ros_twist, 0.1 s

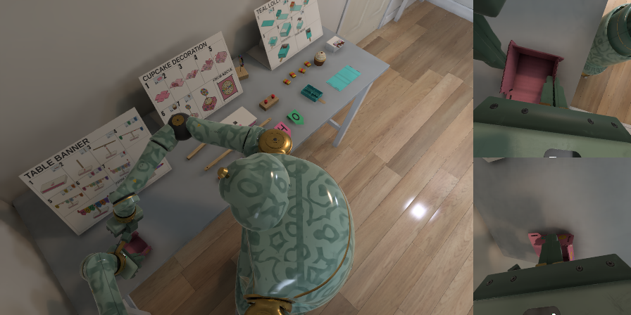R 590 -4 52, 19 28 -94, -53 -78 -34, 0. L 532 62 27, -24 -35 -91, -83 56 0, 1. Base. Camera 179 264 1096, 4 -51 -86, -100 -9 0

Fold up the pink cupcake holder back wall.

right_twist: {linear: {x: -0.015, y: 0.008, z: -0.001}, angular: {x: 0.00, y: 0.00, z: 0.00}}
right_gripper: {position: 0.000}
left_twist: {linear: {x: 0.000, y: 0.000, z: 0.000}, angular: {x: 0.00, y: 0.00, z: 0.00}}
left_gripper: {position: 0.000}
cmd_vel: {linear: {x: 0.000, y: 0.000}, angular: {z: 0.00}}
